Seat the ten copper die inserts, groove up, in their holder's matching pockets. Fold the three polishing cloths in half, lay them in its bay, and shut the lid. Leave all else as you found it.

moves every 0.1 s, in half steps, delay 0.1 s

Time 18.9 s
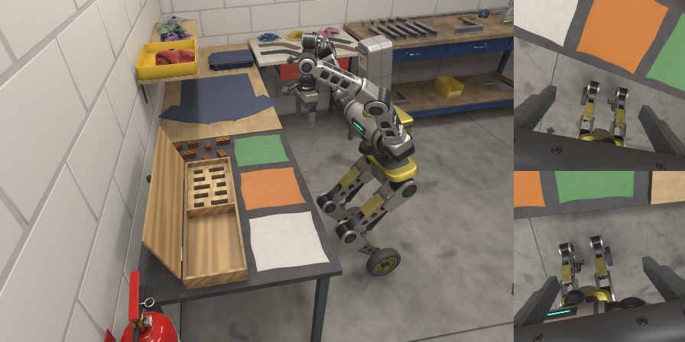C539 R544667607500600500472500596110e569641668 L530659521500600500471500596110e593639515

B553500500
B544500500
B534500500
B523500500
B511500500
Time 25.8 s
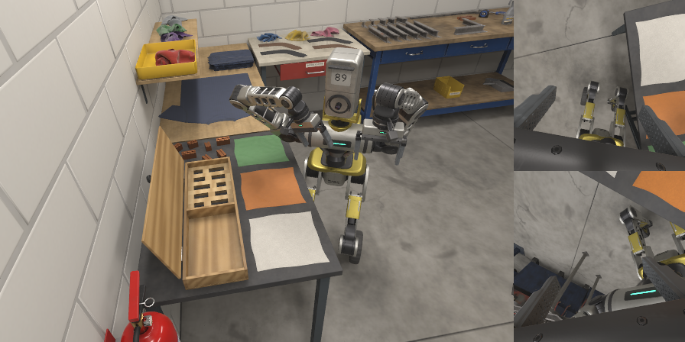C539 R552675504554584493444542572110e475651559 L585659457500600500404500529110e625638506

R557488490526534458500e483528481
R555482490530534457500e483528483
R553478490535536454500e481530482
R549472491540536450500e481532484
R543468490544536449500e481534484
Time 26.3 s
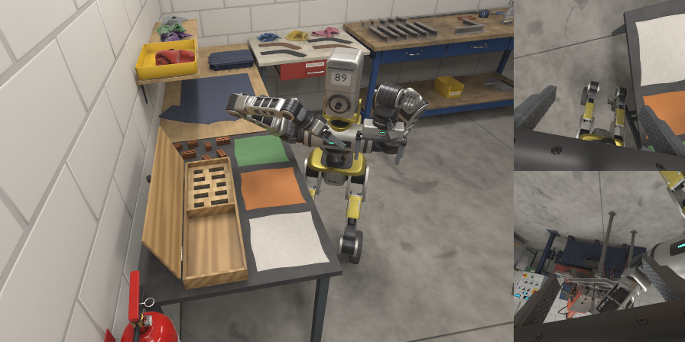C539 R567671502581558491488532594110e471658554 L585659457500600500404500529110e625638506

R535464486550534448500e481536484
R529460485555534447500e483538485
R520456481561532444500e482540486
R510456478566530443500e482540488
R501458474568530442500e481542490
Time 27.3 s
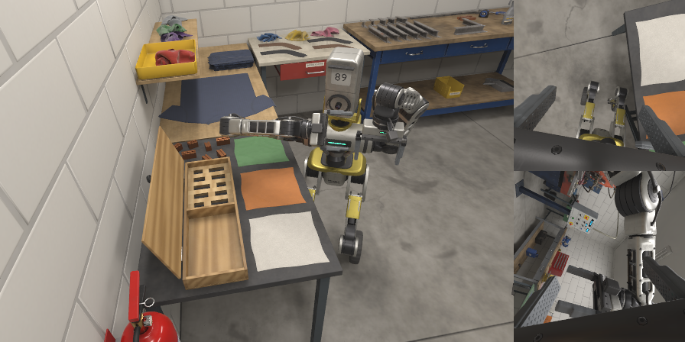C539 R571651489591485461511418557110e462677549 L585659457500600500404500528110e625638506

R439498454578518423500
R432510453578518421500e485546505
R425520455572518420500e488536510
R429502466549520426500e497536495
R450456485504522448500e509524473
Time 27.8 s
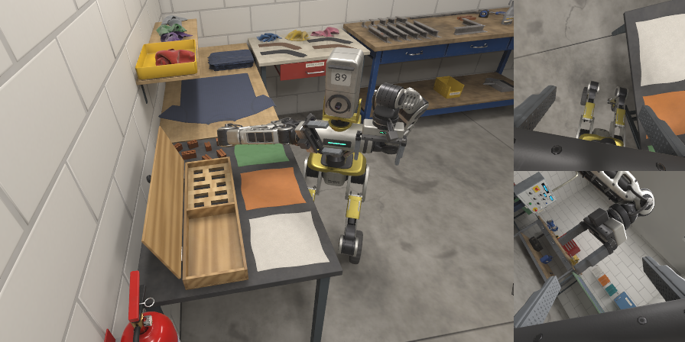C539 R552652477559466426442419492110e459692549 L585659457500600500404500529110e625638506

R476408508465524471500e521504455
R490382533444524481500e529500444
R488380553439522480500e533500445
R481386570438520474500e532502447
R474394587437516468500e539504446
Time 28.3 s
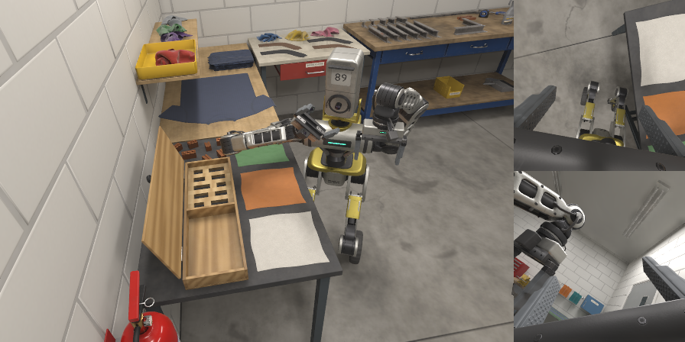C539 R546629482533432435425439526110e464692539 L585659457500600500404500528110e625639506

R465406599438514464500e538508448
R457424610436510460500e542506451
R451442619437508458500e543502455
R446462624436504453500
R440484625436500451500
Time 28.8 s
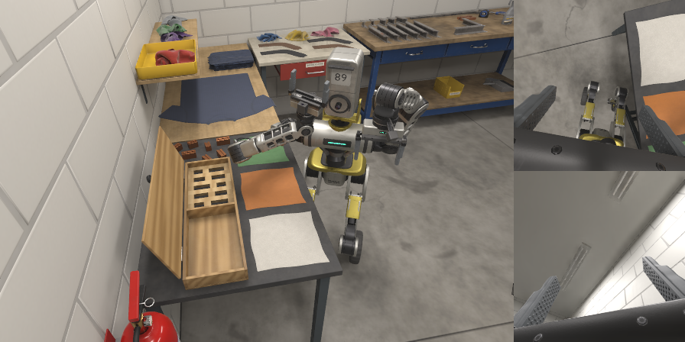C539 R534605513493401490418500557110e476694523 L585659457500600500404500528110e625639506

R436508624436500449500
R432530622437502445500e550508461
R428548615438506440500e552510461
R422566603443512432500e556512464
R424584590449514427500e555512468
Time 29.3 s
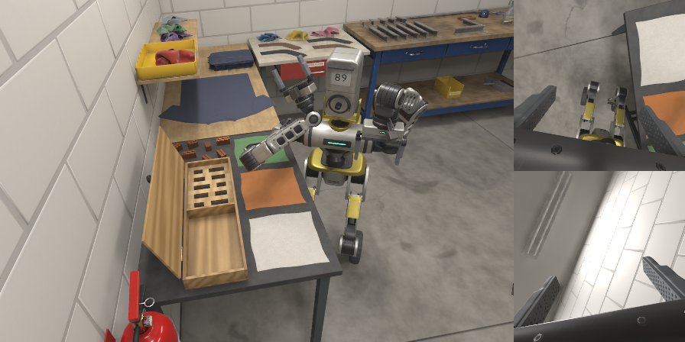C539 R518610542452422540433562541110e487695515 L585659457500600500404500528110e625639506

R437600574453514424500e557512470
R453612556458514421500e556510474
R463616544461514415500e559504477
R462594542471510415500e548484485
R449552545486502422500e528464493
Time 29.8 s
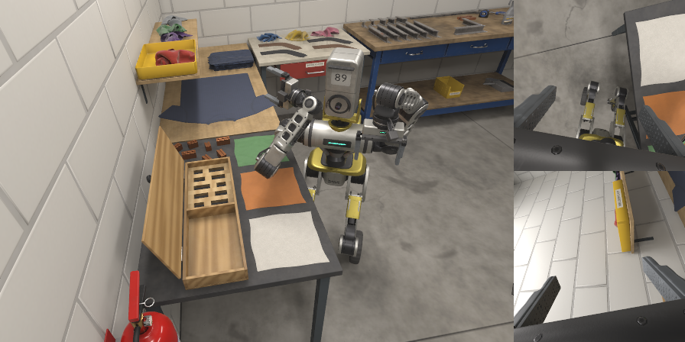C539 R502637561427493568499600509110e502698507 L585659457500600500404500528110e625639506

R436526547497494430500e514452501
R431522544502488437500e507452505
R431526540501482439500e509454506
R435530535501478441500e511454506
R438534527502474443500e511456508
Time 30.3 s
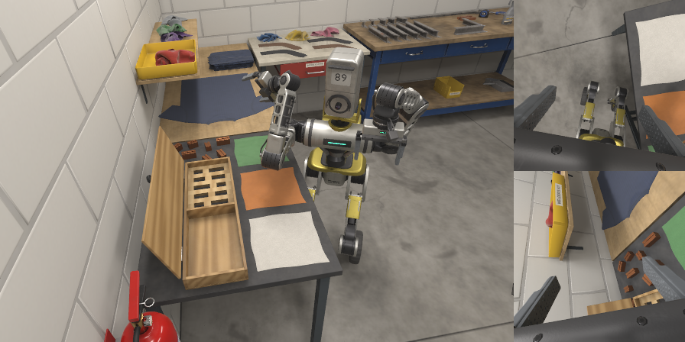C539 R484648574437547562565576507110e507685508 L585659457500600500404500528110e625639506

R439538521502470447500e509460508
R442542514501466449500e508460510
R448544507501464453500e510462510
R451546501500462455500e510466510
R454548495500460459500e510466512
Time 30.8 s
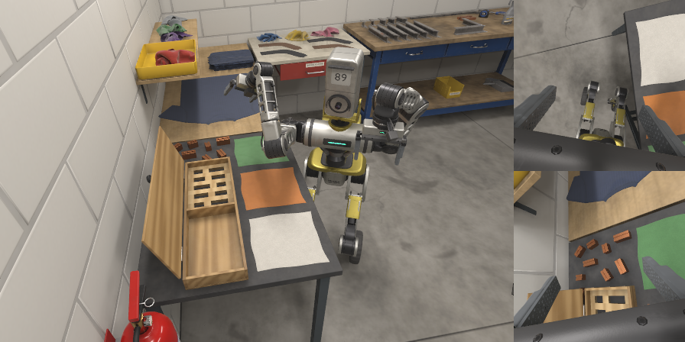C539 R469660578451575545587538532110e509674510 L585659457500600500404500528110e625638506

R457548490499460461500e510468512
R462546485499458463500e512468512
R467544480498458467500e512470512
R472544476498458469500e510474512
R475542473497458471500e510474512
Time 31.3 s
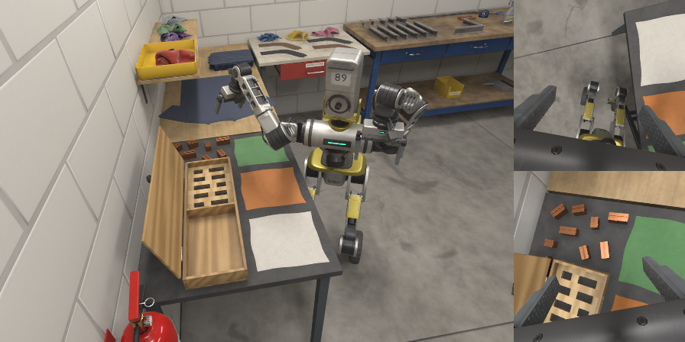C539 R458673574467590528576508564110e512666514 L585659457500600500404500528110e625639506

R477540469497460475500e510476512
R482538468496460477500e510478510
R486536467496460479500e510480510
R488532467495462481500e510480512
R490530466495464483500e510480512
